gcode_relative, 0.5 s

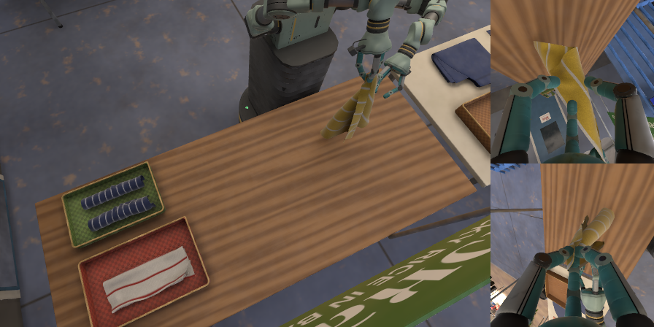R 551 -58 449, 44 -4 -90, -81 41 -42, 0, tips 0 -6 148, 6 6 148, -5 7 148. L 535 87 271, 38 -69 -62, 89 45 5, 45, tips 0 30 147, 26 -15 146, -27 -15 146. Base. Camera 933 -688 1203, -34 16 -93, 42 91 1

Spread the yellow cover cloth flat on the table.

T1 G91 G1 X13.1 Y3.2 Z0.5 A5.4 B-0.5 C-12.9 S21.2
T2 G91 G1 X6.6 Y-15.1 Z0.8 A0.5 B1.3 C12.0 S44.4
